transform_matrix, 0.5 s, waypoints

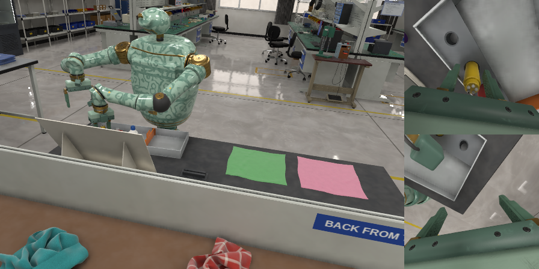R 414 -259 969, -1 0 -100, 88 -47 -1, 110. L 456 -83 863, 0 0 -100, -89 45 0, 48. Base. Camera 1394 884 1531, -81 -37 -45, -45 89 7
right matrix: 0.474 0.880 -0.005 0.414 0.880 -0.474 0.003 -0.259 0.000 -0.006 -1.000 0.969; gripper: 0.110
left matrix: -0.449 -0.893 0.000 0.456 -0.893 0.449 -0.004 -0.083 0.003 -0.002 -1.000 0.863; gripper: 0.048
base: 0.000 0.000 0.000

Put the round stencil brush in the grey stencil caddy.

right matrix: 0.350 0.937 -0.005 0.415 0.937 -0.350 0.003 -0.259 0.001 -0.006 -1.000 0.968
left matrix: -0.393 -0.920 -0.005 0.436 -0.920 0.393 -0.015 -0.079 0.016 -0.001 -1.000 0.931
